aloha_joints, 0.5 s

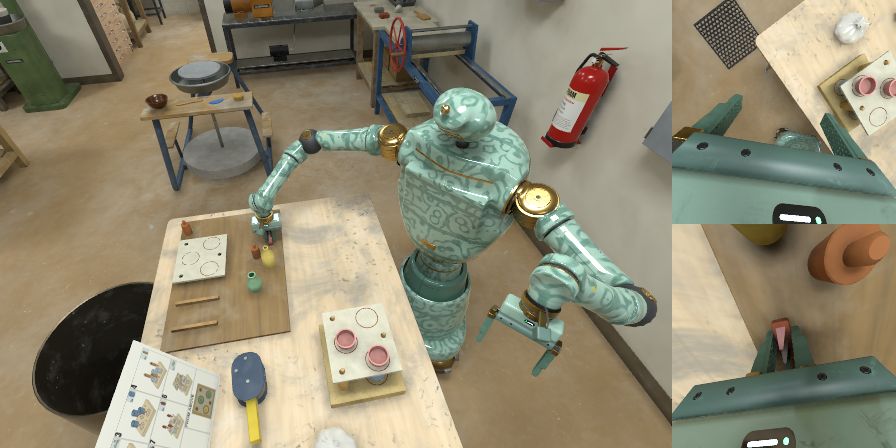R joints 79 68 -96 73 111 -74 -28, 471 -527 764, 0 0 -100, 80 -60 0, 21. L joints 74 67 -34 116 132 -138 97, 478 374 1081, 35 2 -94, 9 -100 2, 110. Torso joints 279. Base. Camera 961 347 1828, -49 -49 -72, -69 72 -3
[1.293, 1.168, -0.598, 2.025, 2.300, -2.415, 1.689, 1.00, 1.376, 1.195, -1.681, 1.274, 1.937, -1.291, -0.483, 0.19, 0.279, 0.000, 0.000, 0.000]

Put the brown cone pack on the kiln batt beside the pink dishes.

[1.298, 1.169, -0.600, 2.024, 2.305, -2.418, 1.692, 1.00, 1.609, 1.303, -1.686, 1.459, 2.030, -1.573, -0.304, 0.14, 0.278, 0.000, 0.000, 0.000]
